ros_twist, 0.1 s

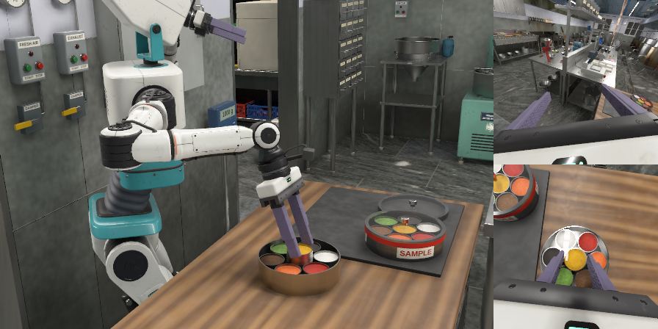R 298 -615 74, 24 -25 -94, -72 -70 0, 57. L 415 231 454, 87 -34 -35, -26 -93 27, 128. Base. Camera -122 -1672 637, 26 91 -31, 96 -28 -3

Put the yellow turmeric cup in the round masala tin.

right_twist: {linear: {x: 0.001, y: 0.001, z: -0.042}, angular: {x: 0.00, y: 0.00, z: 0.00}}
right_gripper: {position: 0.051}
left_twist: {linear: {x: 0.000, y: 0.000, z: 0.000}, angular: {x: 0.00, y: 0.00, z: 0.00}}
left_gripper: {position: 0.128}
cmd_vel: {linear: {x: 0.000, y: 0.000}, angular: {z: 0.00}}
